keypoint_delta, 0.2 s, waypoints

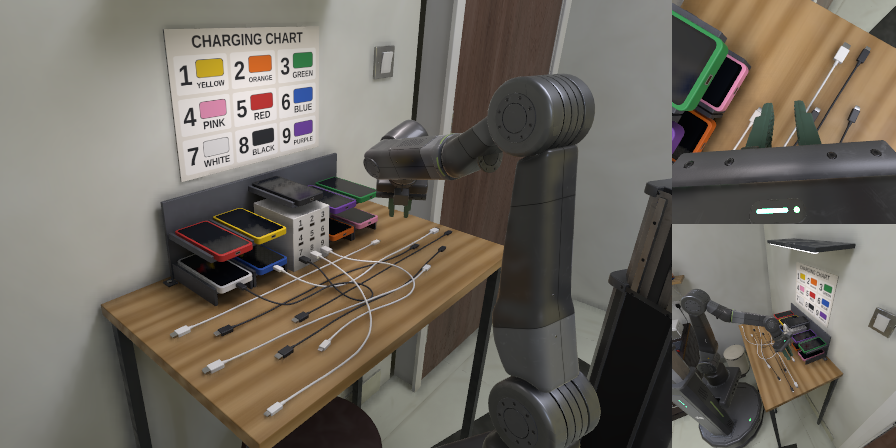R 159 445 1072, 6 87 49, 99 0 -12, 23. Camera 1384, 1 41 91, 100 -2 0

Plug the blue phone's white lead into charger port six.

R517500519521500505519500491
